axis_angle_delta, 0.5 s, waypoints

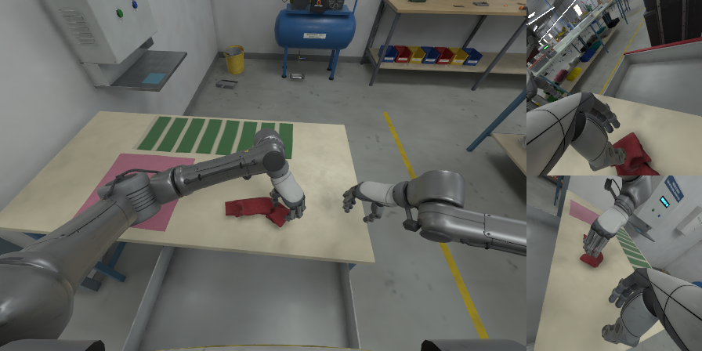R 464 -288 924, 0 1 -100, 70 71 1, 40, tips 14 22 135, 25 79 135, 7 78 135, -11 79 131. L 490 -62 901, 10 11 -99, 66 73 15, 36, tips 14 -25 134, 25 -77 135, 7 -77 135, -11 -77 131. Base. Head 0 50. Camera 132 -3 1506, 64 0 -77, 0 -100 0

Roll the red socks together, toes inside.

right position: 0.0 0.0 0.0; gripper: 4.0; thumb: 0.0 0.0 0.0; index: 0.0 0.0 0.0; middle: 0.0 0.0 0.0; ring: 0.0 0.0 0.0
left position: -0.6 -1.2 -3.4; rotation: 0.74 -0.67 0.03 14.7; gripper: 3.6; thumb: 0.0 -0.1 0.0; index: 0.0 0.0 0.0; middle: 0.0 0.1 0.0; ring: 0.0 0.0 0.0
base: 0.0 0.0 0.0
